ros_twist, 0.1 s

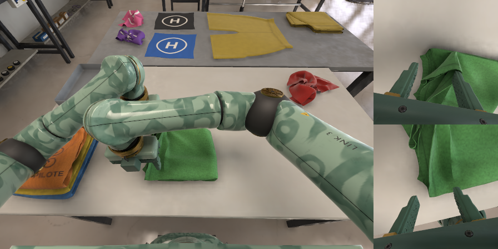R 332 113 81, 1 -9 -100, 0 -100 9, 58. L 465 119 82, 1 -11 -99, 2 -99 11, 58. Base. Head 0 54. Camera 159 0 515, 59 0 -81, 0 -100 0

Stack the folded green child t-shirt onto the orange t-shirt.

right_twist: {linear: {x: 0.000, y: 0.000, z: 0.000}, angular: {x: 0.00, y: 0.00, z: 0.00}}
right_gripper: {position: 0.058}
left_twist: {linear: {x: 0.000, y: 0.000, z: 0.000}, angular: {x: 0.00, y: 0.00, z: 0.00}}
left_gripper: {position: 0.058}
cmd_vel: {linear: {x: 0.000, y: 0.000}, angular: {z: 0.00}}
head: {pan: 0.00, tilt: 0.00}
